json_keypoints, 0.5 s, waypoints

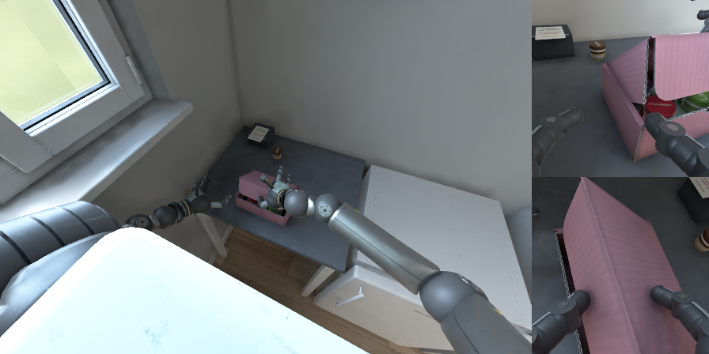R 510 220 139, 41 60 -69, 91 -25 32, 53, tips 0 -36 145, 23 102 129, 0 35 147, -23 102 129. L 455 384 108, 89 -37 -28, -38 -92 -1, 54, tips 0 31 145, 23 -102 130, 0 -41 147, -23 -101 131. Base. Head 26 52. Camera 120 35 784, 55 27 -79, 44 -90 0
{"right": {"points": [460.9, 147.2, 221.2, 476.3, 228.7, 127.1, 543.1, 210.3, 150.5], "thumb": [0.0, -36.2, 144.8], "index": [23.0, 102.4, 129.3], "middle": [0.0, 34.6, 146.8], "ring": [-23.0, 102.4, 129.3]}, "left": {"points": [348.1, 427.6, 141.3, 440.3, 349.3, 107.3, 468.9, 418.0, 107.9], "thumb": [0.0, 31.3, 144.9], "index": [23.0, -101.7, 130.1], "middle": [0.0, -40.9, 146.6], "ring": [-23.0, -100.8, 130.9]}, "base": [0.0, 0.0, 0.000], "head": [0.454, 0.909]}

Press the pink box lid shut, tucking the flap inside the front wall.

{"right": {"points": [443.3, 146.7, 180.3, 479.9, 228.1, 92.5, 538.6, 209.6, 129.0], "thumb": [0.0, -35.5, 144.6], "index": [23.0, 101.8, 130.0], "middle": [0.0, 33.6, 145.8], "ring": [-23.0, 101.8, 130.0]}, "left": {"points": [348.5, 427.5, 141.1, 441.5, 350.9, 107.2, 468.6, 416.3, 107.7], "thumb": [0.0, 32.4, 145.1], "index": [23.0, -102.6, 129.1], "middle": [0.0, -35.0, 146.6], "ring": [-23.0, -102.9, 129.1]}, "base": [0.1, 0.0, 0.000], "head": [0.453, 0.908]}
